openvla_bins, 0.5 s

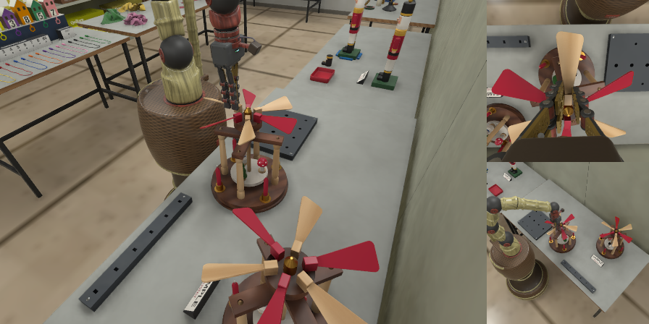R -30 -181 840, 6 75 66, 46 -61 65, 15. Base. Camera 726, -3 -75 -66

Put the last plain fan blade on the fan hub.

128 138 139 125 133 127 0 128 128 128
